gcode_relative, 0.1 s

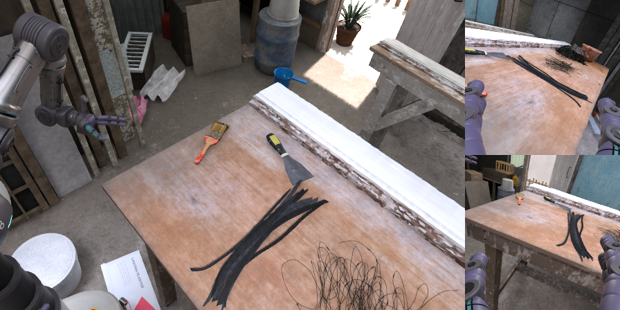R 262 -126 1020, 48 86 -15, 85 -42 32, 83, tips 0 -50 96, 8 49 97, -8 49 97. L 223 333 1031, 97 -21 -7, -19 -94 28, 83, tips 0 50 96, 8 -49 97, -8 -49 97. Camera 536 -302 1686, 0 66 -75, 100 6 6

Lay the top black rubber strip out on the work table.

T1 G91 G1 X0.0 Y0.0 Z-9.7
T2 G91 G1 X0.1 Y0.1 Z-9.8
